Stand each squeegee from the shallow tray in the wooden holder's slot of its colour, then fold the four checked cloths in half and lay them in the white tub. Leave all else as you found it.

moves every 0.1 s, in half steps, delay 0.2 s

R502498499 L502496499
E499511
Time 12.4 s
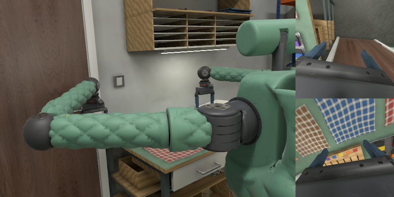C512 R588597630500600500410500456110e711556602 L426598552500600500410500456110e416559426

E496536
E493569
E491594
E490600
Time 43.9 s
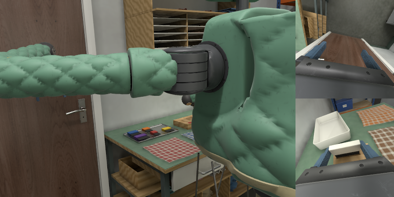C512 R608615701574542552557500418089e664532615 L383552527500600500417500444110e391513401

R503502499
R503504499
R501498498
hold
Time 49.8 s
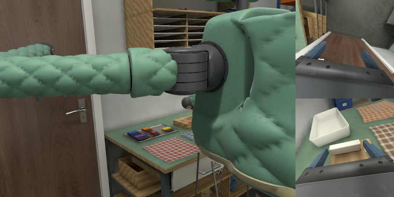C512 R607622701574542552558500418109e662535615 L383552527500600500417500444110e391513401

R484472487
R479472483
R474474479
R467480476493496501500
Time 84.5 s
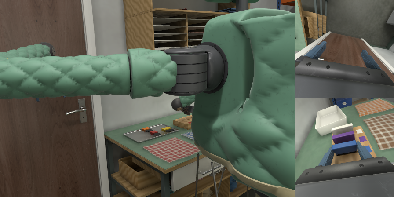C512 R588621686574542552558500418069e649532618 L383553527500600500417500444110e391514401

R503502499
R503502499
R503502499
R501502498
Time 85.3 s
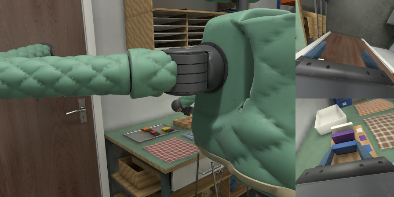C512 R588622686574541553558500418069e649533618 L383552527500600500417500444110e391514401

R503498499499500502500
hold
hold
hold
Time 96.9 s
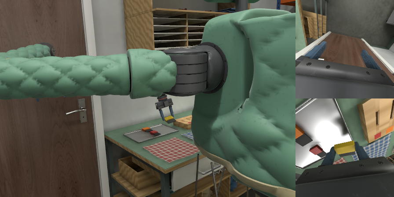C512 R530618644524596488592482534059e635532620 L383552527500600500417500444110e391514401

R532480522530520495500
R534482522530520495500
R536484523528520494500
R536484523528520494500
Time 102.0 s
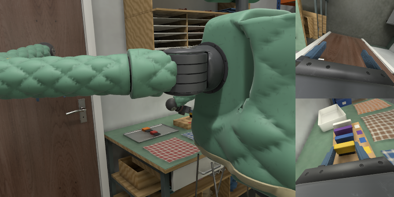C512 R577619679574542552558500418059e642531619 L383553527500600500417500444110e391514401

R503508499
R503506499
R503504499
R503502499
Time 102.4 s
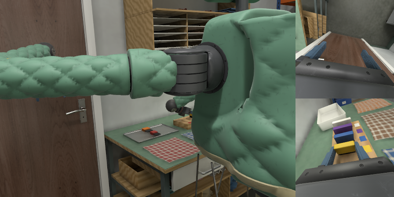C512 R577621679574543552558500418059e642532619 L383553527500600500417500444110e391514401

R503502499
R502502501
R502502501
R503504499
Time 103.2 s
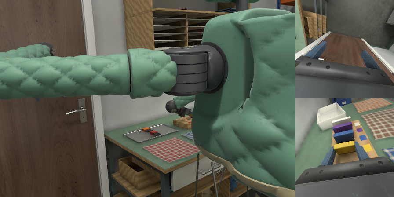C512 R577622679574542552558500418059e641533619 L383553527500600500417500444110e391514401

hold
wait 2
R503498499500500500520
hold
hold
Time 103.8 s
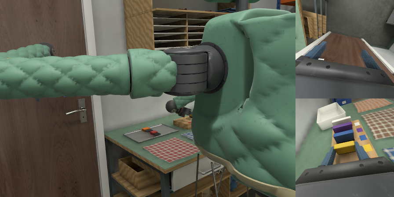C512 R577622679574542552558500418059e641533619 L383553527500600500417500444110e391514401

hold
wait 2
R501496498
R500494496
R496488494
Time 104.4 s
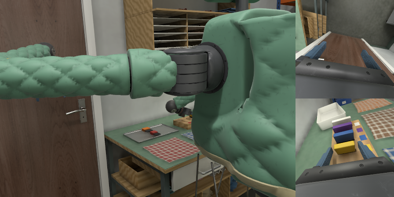C512 R577622679574542552558500418079e641533619 L383553527500600500417500444110e391514401

R491482490
R486476488
R483474484
R479472483
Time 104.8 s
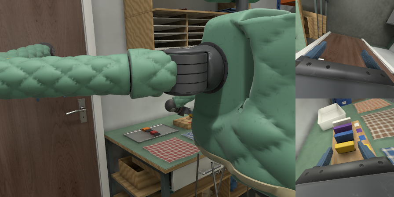C512 R575619678574542552558500418079e641532619 L383553527500600500417500444110e391514401

R477474482
R471480482493494501500
R468488483486490503500
R466492484479486504500
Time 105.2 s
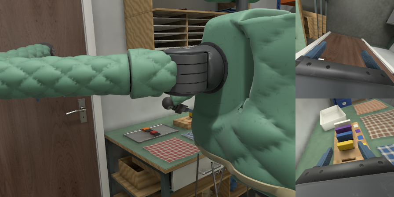C512 R570614674574543552558500419079e639530620 L383553527500600500417500444110e391514401

R464492483476482505500
R461492484474482505500e480488502
R460492486472482504500
R458494487472480506500
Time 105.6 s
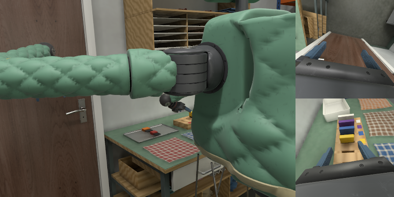C512 R562613671566553553567490426079e639529620 L383553527500600500417500444110e391514401

R460494486472480506482
R464496488472480506500
R461496489472480506500
R463496491472480506500
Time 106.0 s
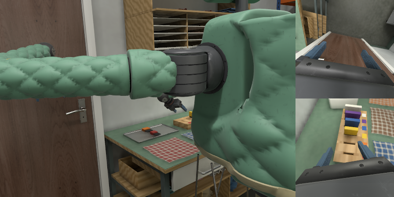C512 R553612668557565550577478440076e637526620 L383553527500600500417500444110e391514401

R461496489472480506500
R461498489474480507500
R461498489474480507500
R461498489472482506500e467502502
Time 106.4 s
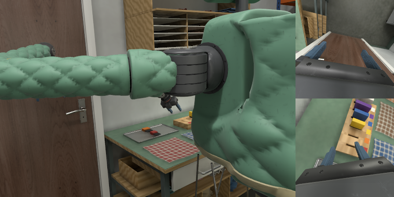C512 R544612666548577543585471457061e636525620 L383553527500600500417500444110e391514401

R461498489472482506500
R458498485472480506500
R461500484472480506500
R458498485474480507500
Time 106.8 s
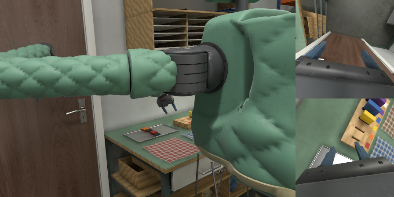C512 R535612664539586532591467476061e633524620 L383553527500600500417500444110e391514401

R459500483474480507500
R456504482472480506500
R456506482472480506500
R457510483474482505500
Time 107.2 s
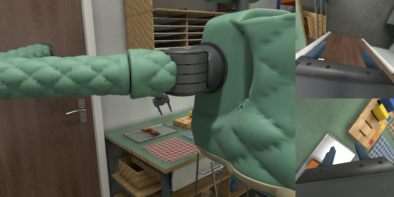C512 R526612660532593519595468497061e629526621 L383553527500600500417500444110e391514401

R456510482474482507500e443524496
R456514480472480506500e439526495
R454516479472480506500e438528492
R454520479472480506500
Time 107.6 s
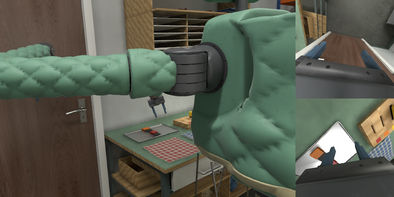C512 R516615657527596504595473516061e622530620 L383553527500600500417500444110e391514401

R452520480474480507500
R454522479474482505500
R456524480474482505500
R459520483476484505500
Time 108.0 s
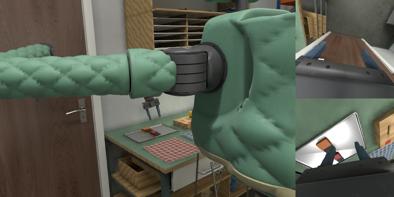C512 R506620653524596488592481534061e612535619 L383553527500600500417500444110e391514401

R466520484479484504500
R469516485483486504500
R473516487485488505500e432524481
R477512488486490503500
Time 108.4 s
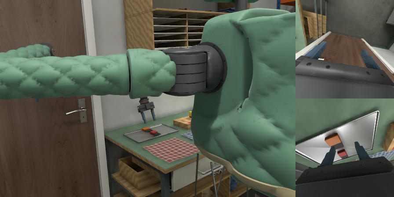C512 R498624650523594476588490546061e600541616 L383553527500600500417500444110e391514401

R480510490488492502500
R486508492490494503500
R489506495492494503500
R493502495
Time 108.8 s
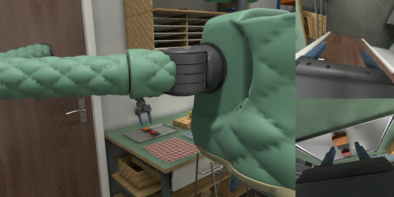C512 R492628647524591467584497554061e592545614 L383553527500600500417500444110e391514401

R498500495498498499500
hold
R503498499
hold
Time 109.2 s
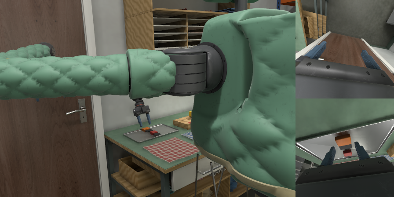C512 R490629647524591465583500556061e589546612 L383553527500600500417500444110e391514401

R503498499
hold
R503502499499500502500
R503506499
R503508499
R503508499
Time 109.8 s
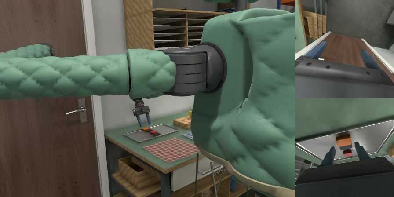C512 R490630647524591465583500556061e589547612 L383553527500600500417500444110e391514401

R503508499
R503508499
R503506499
R504506500
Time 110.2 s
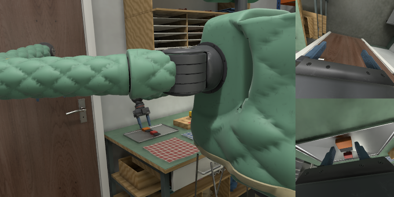C512 R490632647524591465583500556061e588548612 L383553527500600500417500444110e391514401

R503504499
R503504499
R503506499
R504506500
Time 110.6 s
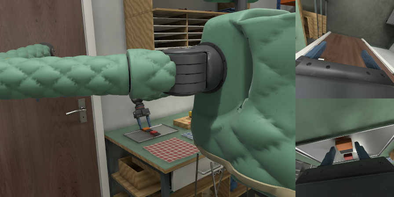C512 R490634647524591465583500556061e588549611 L383553527500600500417500444110e391514401

R503506499
R503504499
R503506497
R503504499
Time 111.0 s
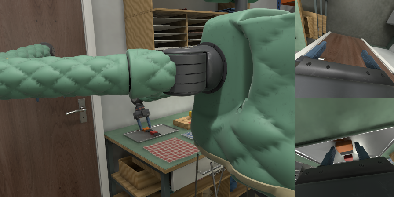C512 R490635647524591465583500556061e587550611 L383553527500600500417500444110e391514401

R503502499
hold
hold
hold
R503498499500500500460
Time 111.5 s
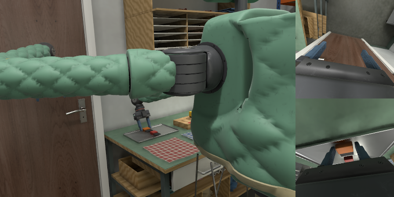C512 R490637647524591465583500556061e587551611 L383553527500600500417500444110e391514401

R503498499500500500460
R503496497500500500460
R503496497500500500460
R503496499500500500490
R503498499500500500490
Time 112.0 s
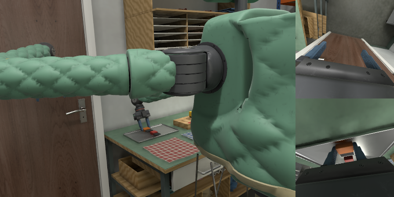C512 R490637647524590465583500556049e587551611 L383553527500600500417500444110e391514401

R503496499500500500490
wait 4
R504494500
R505490498
R503482497
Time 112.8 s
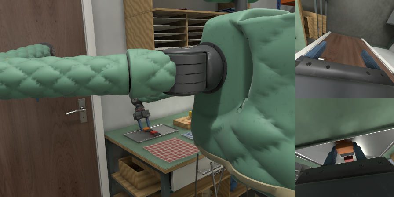C512 R490637647524590465583500556049e587551611 L383553527500600500417500444110e391514401

R504474495e481492494
R507464494e486488498
R509458495e489486500
R507458494502502501500
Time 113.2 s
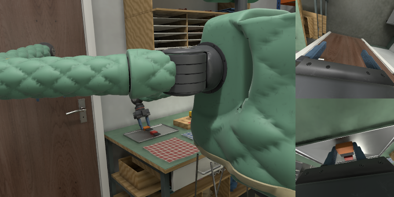C512 R490634646524590465583500556049e588549611 L383553527500600500417500444110e391514401

R507460494
R510468496510508497500
R514474497519514497500
R517474500523516496500
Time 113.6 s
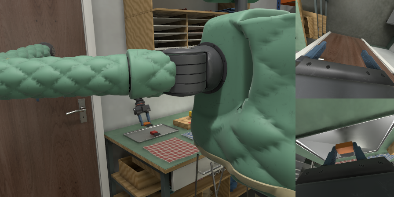C512 R491626645523591466583500556049e592545614 L383553527500600500417500444110e391514401

R522474505526518495500
R527474507528520494500
R533476509528520494500e517476507
R539476511528520494500e521474506
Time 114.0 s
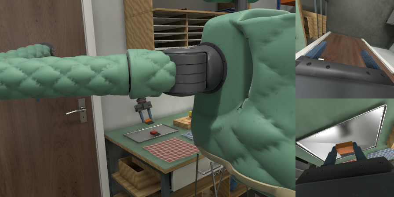C512 R494621645523595478589489545049e599540616 L383553527500600500417500444110e391514401

R540478514528520496500e524476505
R542480515528520496500
R545480516528520494500
R549480518531522493500
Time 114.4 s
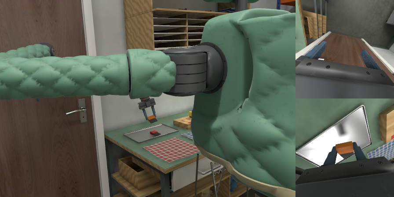C512 R500617647524597492593479530049e608533619 L383553527500600500417500444110e391514401

R551484518528520494500
R553486519528520494500
R553486519528520494500e514486502
R553486519528520494500e510486502
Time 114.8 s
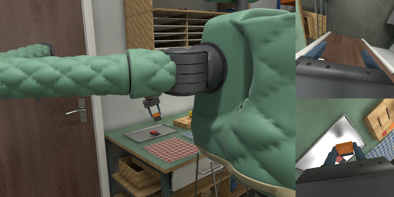C512 R510614652529595511595470508049e616528620 L383553527500600500417500444110e391514401

R554488520528522494500e508490501
R553490519528522494500
R551490518530520495500
R551494518530520495500
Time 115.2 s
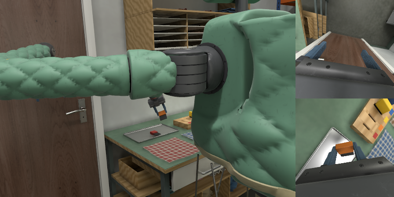C512 R520612655534591524594467490049e622524621 L383553527500600500417500444110e391514401

R552494517528520494500
R552496517528520494500
R552496517528520494500
R553498517530522495500e498504499
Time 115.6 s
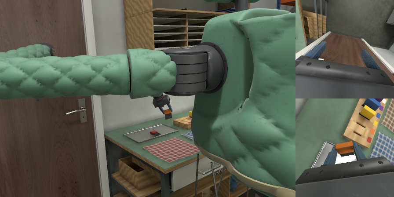C512 R530610660542583536590468469049e627523621 L383553527500600500417500444110e391514401

R554498516530522495500e496506500
R554500516528520494500e494506500
R556502516528520494500
R553498517528520494500
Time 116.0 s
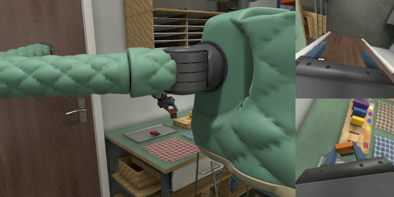C512 R542610664552571547581475447049e630522621 L383552527500600500417500444110e391513401

R556508516526520493500
R552504517526518495500
R549504513524516495500
R545504512521514496500
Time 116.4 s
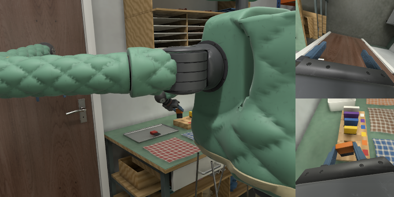C512 R553611667562559552572484432049e632524620 L383553527500600500417500444110e391513401

R539504511519512497500
R535504510516512498500
R527504507513510499500
R524502505512508498500
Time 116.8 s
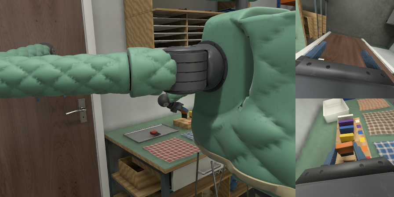C512 R562613670570549553563493423049e635526620 L383553527500600500417500444110e391513401

R518502503507506499500
R514502503505504498500e485506500
R508500501e478504502
R504498500
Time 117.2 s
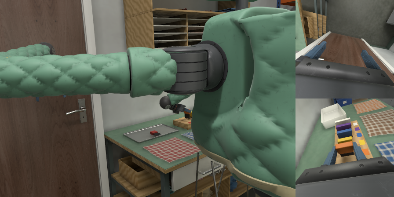C512 R566614672573543552558499419049e635528620 L383553527500600500417500444110e391513401

hold
hold
hold
hold
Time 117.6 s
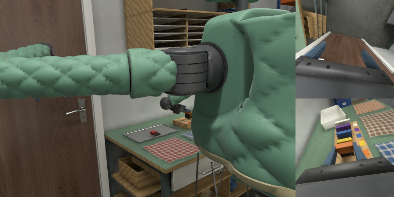C512 R567614672574542552558499418049e635527620 L383553527500600500417500444110e391514401

R504498502
R504500502
hold
R502502501
R502502501
R503504499
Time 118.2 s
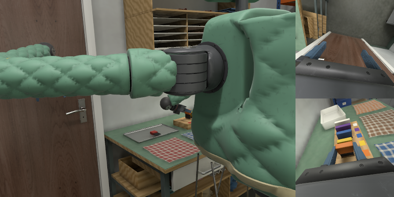C512 R567614672574542552558499418049e635527620 L383553527500600500417500444110e391514401

R503504499
R503504499
R503504499
R503504499
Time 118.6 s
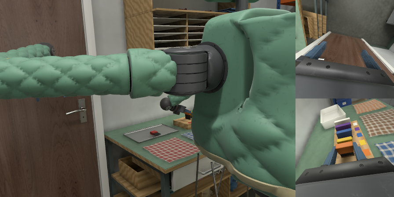C512 R567615672574542552558499418049e635528620 L383553527500600500417500444110e391514401

R504504500
R504504500
R503506499
R503506499
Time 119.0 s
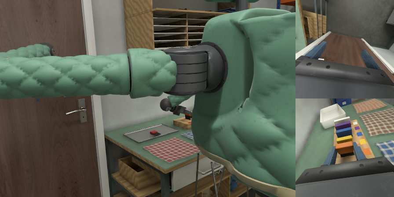C512 R567617672574542552558499418049e634529620 L383553527500600500417500444110e391514401

R503508499
R503506499
R503506499
R503506499
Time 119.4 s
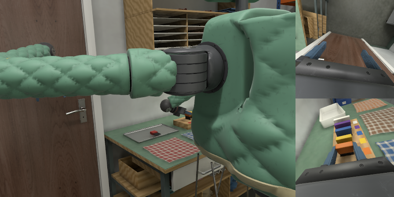C512 R567618672574542552558499418049e634530620 L383553527500600500417500444110e391514401

R503508499
R503506499
R504504500
R504504500
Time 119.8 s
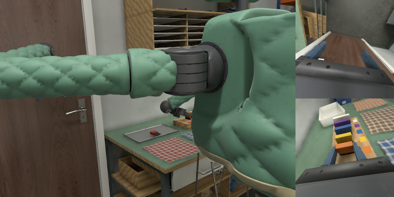C512 R567620672574542552558499418049e633531620 L383553527500600500417500444110e391514401

hold
R503502499
R503502499
R503504499
